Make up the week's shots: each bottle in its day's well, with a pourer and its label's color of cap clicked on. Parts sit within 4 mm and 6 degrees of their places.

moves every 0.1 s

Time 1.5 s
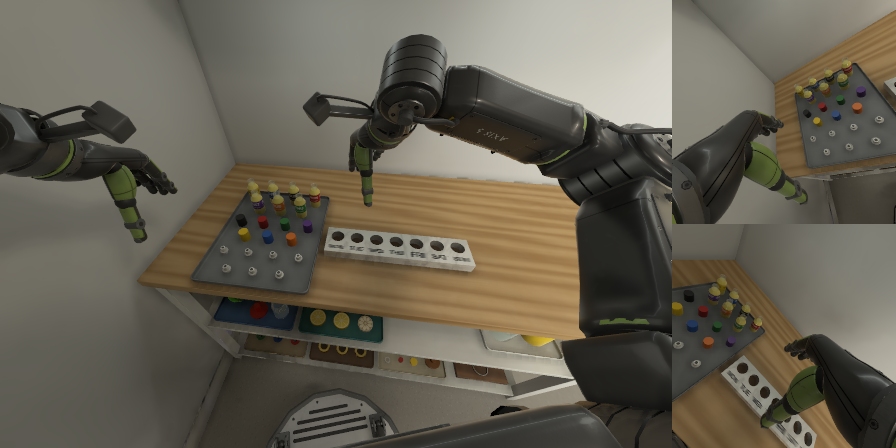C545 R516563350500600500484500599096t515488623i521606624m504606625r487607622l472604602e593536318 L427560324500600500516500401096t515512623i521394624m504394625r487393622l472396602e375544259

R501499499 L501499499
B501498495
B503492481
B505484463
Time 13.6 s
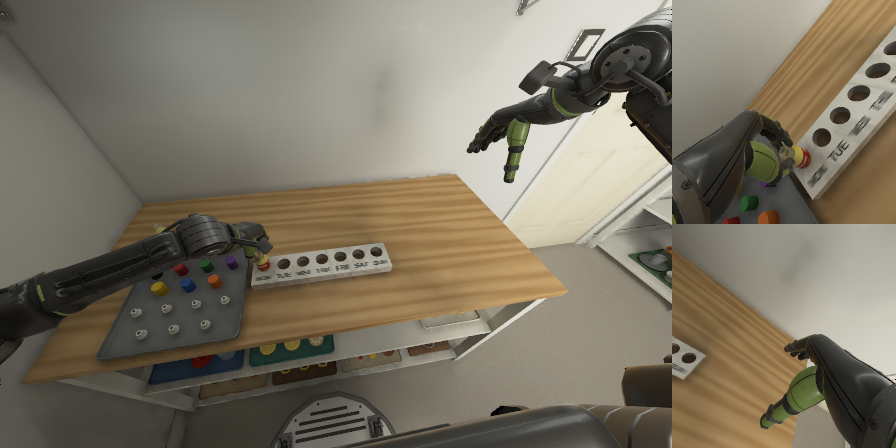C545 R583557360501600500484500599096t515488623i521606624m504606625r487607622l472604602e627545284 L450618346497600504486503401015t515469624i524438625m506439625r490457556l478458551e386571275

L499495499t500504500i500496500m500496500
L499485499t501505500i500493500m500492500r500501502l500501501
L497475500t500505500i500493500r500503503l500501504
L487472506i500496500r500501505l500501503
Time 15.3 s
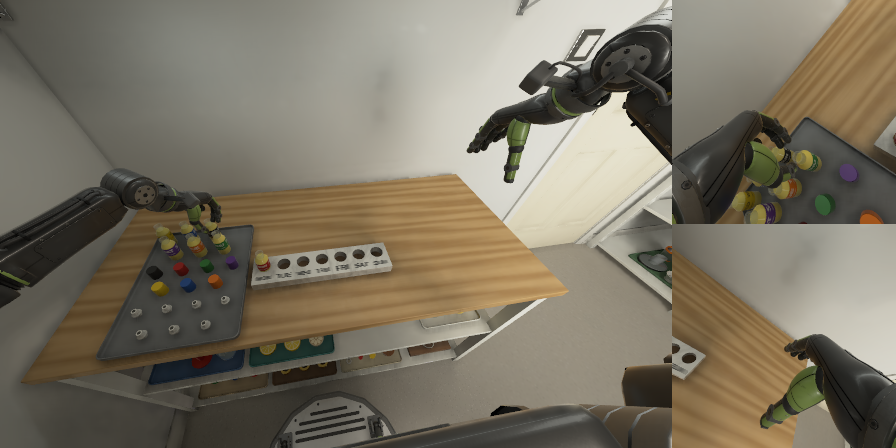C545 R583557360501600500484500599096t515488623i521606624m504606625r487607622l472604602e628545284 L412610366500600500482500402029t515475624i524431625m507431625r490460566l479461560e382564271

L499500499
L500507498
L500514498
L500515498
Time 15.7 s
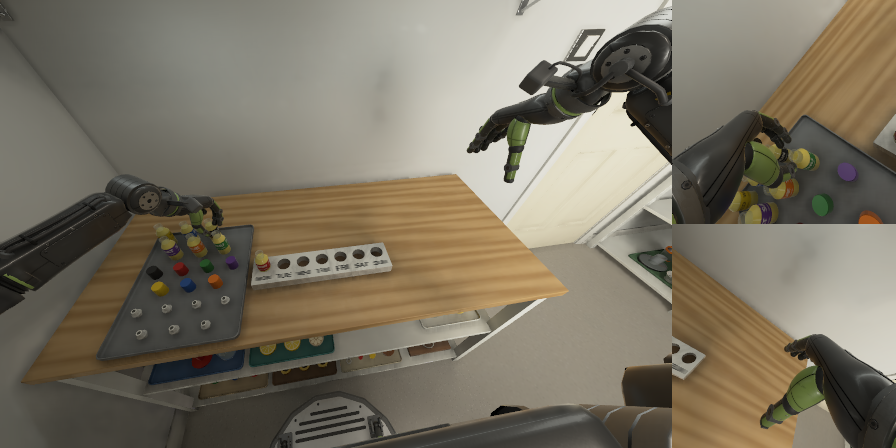C545 R583557360501600500484500599096t515488623i521606624m504606625r487607622l472604602e628545284 L412614366500600500482500402029t515475624i524431625m507431625r490460566l478461560e382565271

L500513498t500495501i500505501m500505500
L500512499t500490501i500510501
L500510499t500493500i500507500m500506500
L500506499t500494500i499506500m500506500
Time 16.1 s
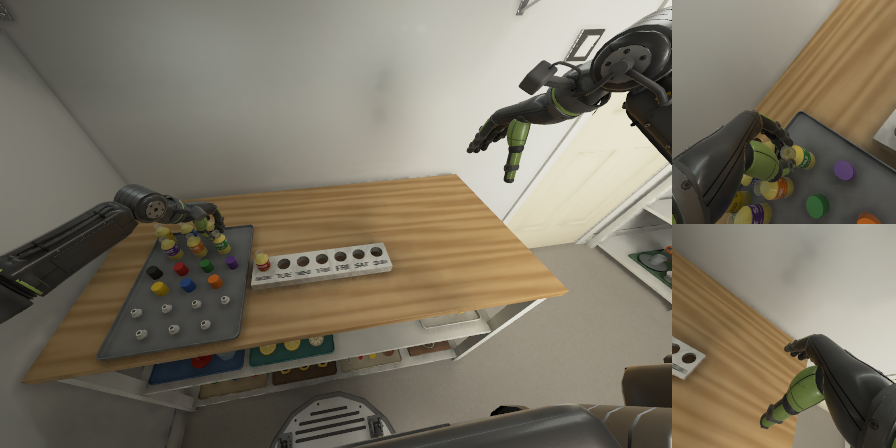C545 R583557360501600500484500599096t515488623i521606624m504606625r487607622l472604602e628545284 L412619366500600500482500402017t514469625i524438626m507437626r490460566l478461560e383568271

L500501499t501495498i499504498m500502499
Lt502487496i499507498m499504498r500500498l500500498
Lt503480493i498510496m499506496r500500497l501500497
Lt502484495i499509498
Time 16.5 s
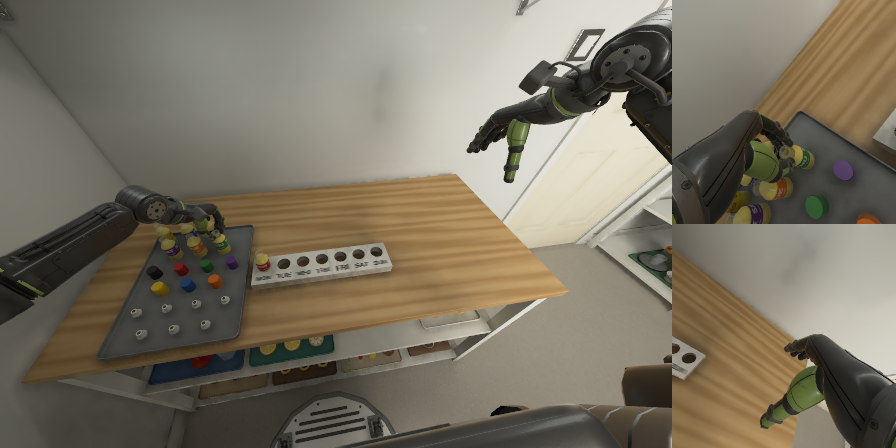C545 R583557360501600500484500599096t515488623i521606624m504606625r487607622l472604602e628545284 L412619366500600500482500402014t515467624i524439626m506438625r490460564l479461558e383568271

Lt502484495i498510497r500500497l501499497
Lm500506498r500500497
Ll501500498
L500497499r500500497l500500498
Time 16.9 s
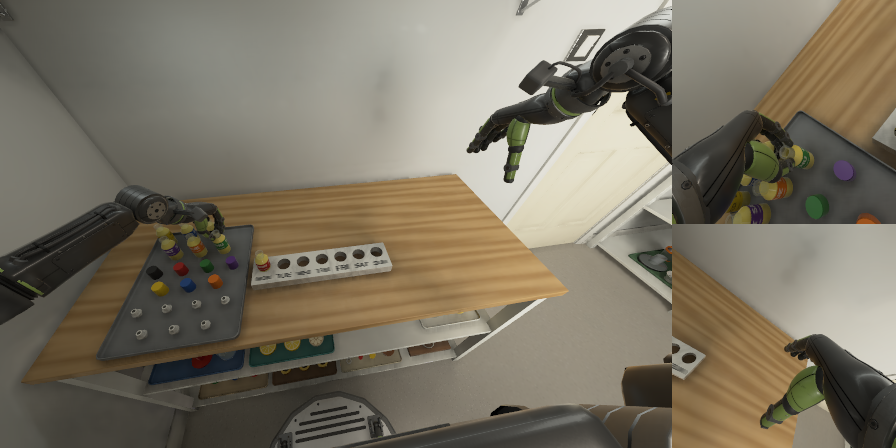C545 R583557360501600500484500599096t515488623i521606624m504606625r487607622l472604602e628545284 L412619366500600500482500402014t514467624i524439626m506438625r490460561l479460555e383568271

L504485498e499491502
L511472498r500500497l500500498
L528473495t503483494r500499497l500499498
L545482492
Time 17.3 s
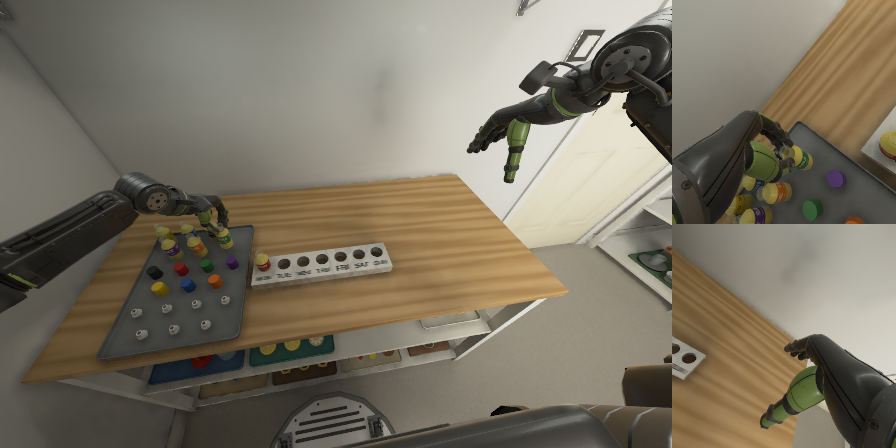C545 R583557360501600500484500599096t515488623i521606624m504606625r487607622l472604602e628545284 L421611364500600500482500402013t514467624i524439626m506438625r490460558l479460552e383564272

L553490491500499500500t503481493i498511496m500507497
L554496490t503479492i498512495m500509496r499499499l500499499
L555499490t503478492i498513495e516503520
L555499490r499499499l500499499e519502522
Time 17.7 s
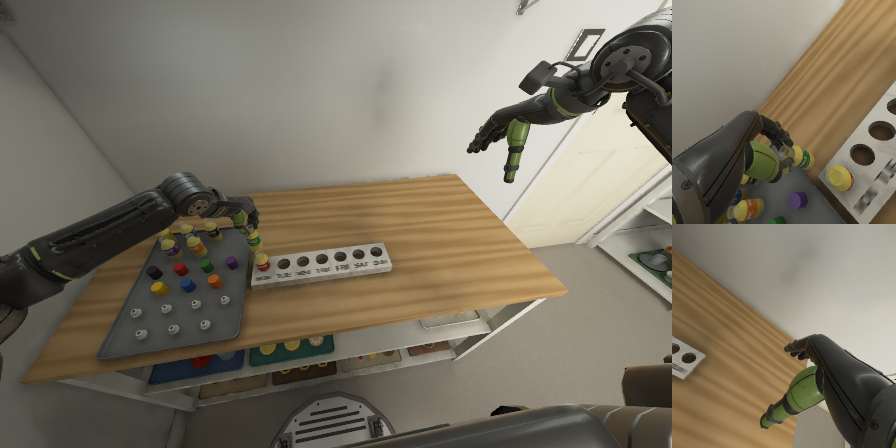C545 R583557360501600500484500599096t515488623i521606624m504606625r487607622l472604602e628545284 L445609361500600500483500401013t514467624i525439625m506438625r490459556l478459551e388565279

L555498490500499499500r500498499e523503524
L556498489e526504525
L555498489500499500500
L554498490
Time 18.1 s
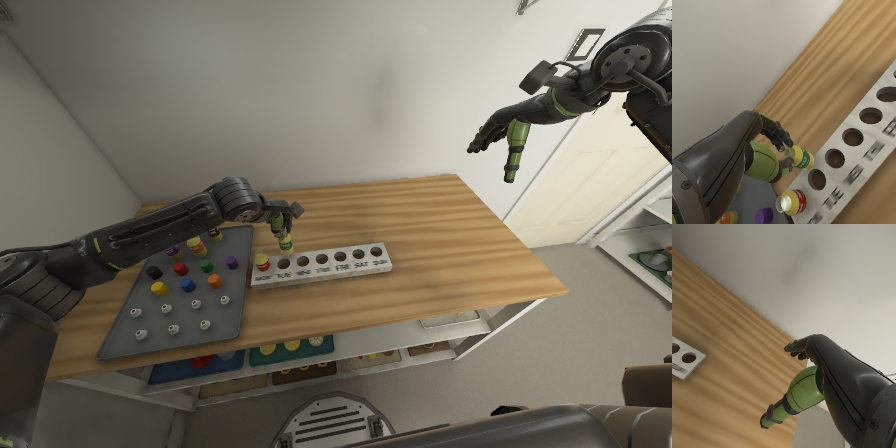C545 R583557360501600500484500599096t515488623i521606624m504606625r487607622l472604602e627545284 L468609357500600500485500401013t514466624i525439625m506438625r490457556l478458551e399567290

L554499490500499500500
L551499490
L541498491
L530498493e523498512
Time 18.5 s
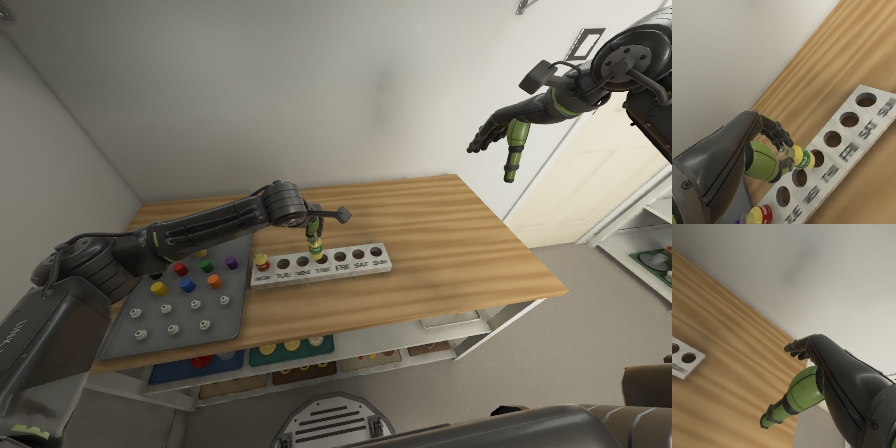C545 R583557360501600500484500599096t515488623i521606624m504606625r487607622l472604602e627545284 L488609354500600500485500401013t514466624i525439625m506438625r490457556l478458551e413569299

L515499496
hold
hold
hold
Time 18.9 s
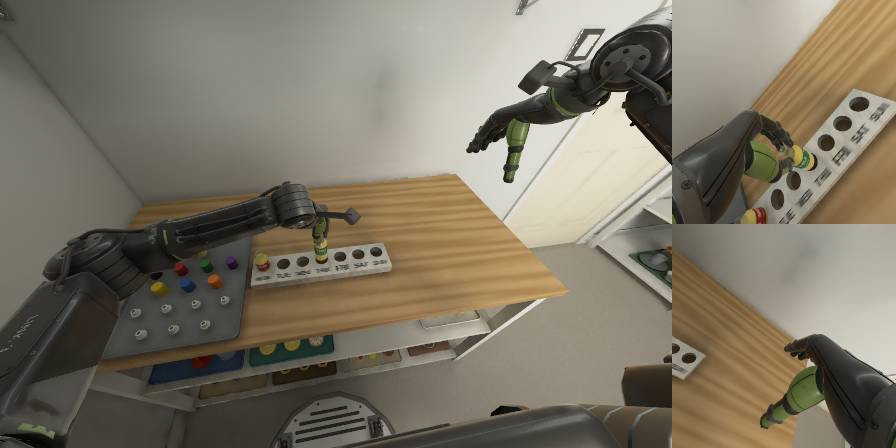C545 R583557360501600500484500599096t515488623i521606624m504606625r487607622l472604602e627545284 L491609354500600500486500401013t514466624i525439625m506438625r490457556l478458551e416568301

L499503498502500500500
L499508497503500500500t505478492
L499509498
L499507499
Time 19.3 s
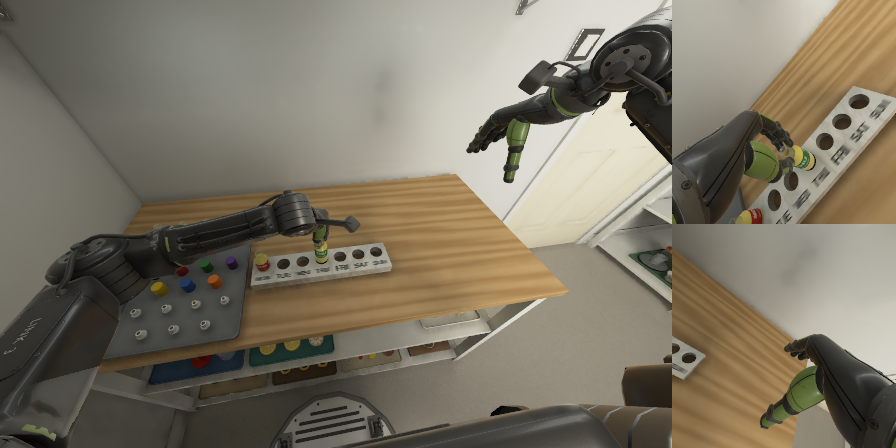C545 R583557360501600500484500599096t515488623i521606624m504606625r487607622l472604602e627545284 L491613353500600502485502401013t515467624i525439625m506438625r490457556l478458551e416570300

L499509499
L499511499
L499511499
L499509499
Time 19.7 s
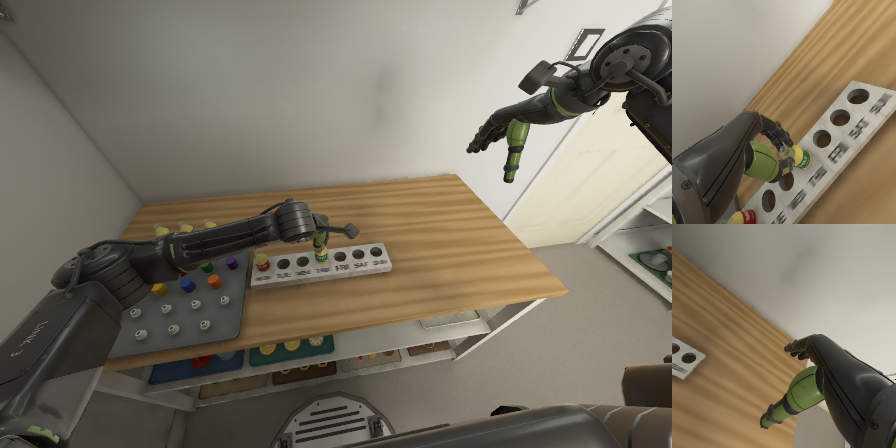C545 R583557360501600500484500599096t515488623i521606624m504606625r487607622l472604602e627545284 L491617353499600502486502401013t515467624i525439625m506438625r490457556l478458551e416573299

L499505499
L499501499
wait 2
Lt502489497i498507498m500505498
L500498499t500501500i500501500m500501500
Lt500502500i500498500m500498500
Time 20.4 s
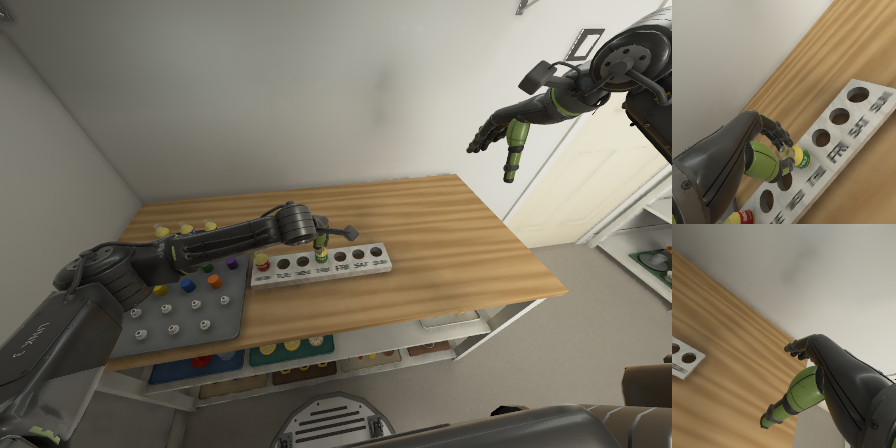C545 R583557360501600500484500599096t515488623i521606624m504606625r487607622l472604602e627545284 L491619353500600502486502401014t515467624i525439626m507438625r490457556l478458551e416574299

L499495499t500504500i500496500m500496500
L499484499t500506500i500492500m500492500r500501502l500501501
L496472500t501506500i499493500m500493500r500503503l501503503
L482470504i499496500m500497500r500502506l500501504
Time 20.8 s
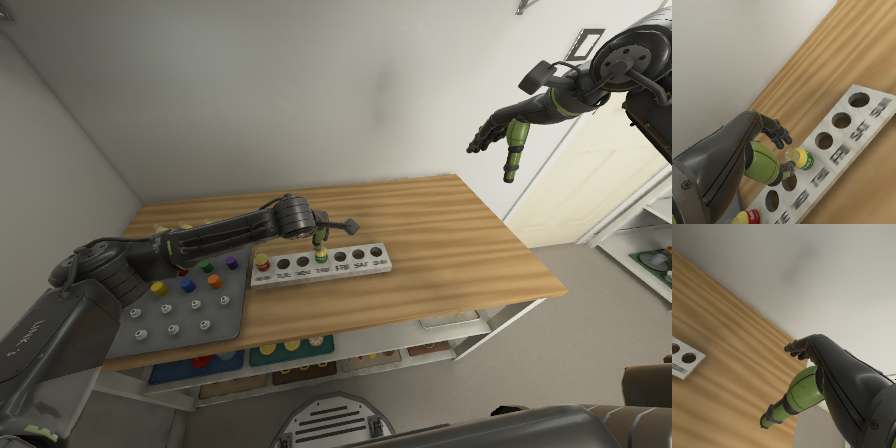C545 R583557360501600500484500599096t515488623i521606624m504606625r487607622l472604602e627545284 L490613353500600502485502401027t514474624i525432626m507431625r490458557l478459552e415571300

L466476509r500501504l500501503e476484492
L455487512r500500503l500499504e472489487
L450496514r500500502l501501504e471495483
L449502514499501500500r500500502l501501504e472498481
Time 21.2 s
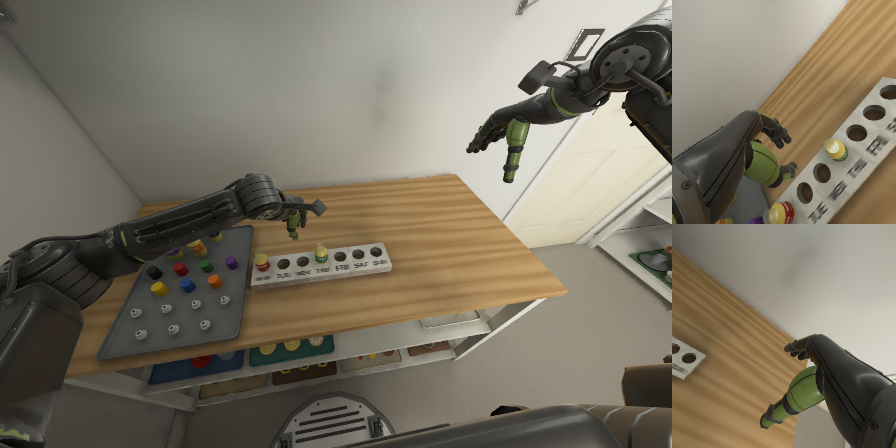C545 R583557360501600500484500599096t515488623i521606624m504606625r487607622l472604602e627545284 L473607358500600502486502401030t515476624i524431626m506431625r490460562l478460557e404567294

L449502514r500500502e474496481
L449502514r500500502
L449501514500501500500r500500502
L449502513r500500502
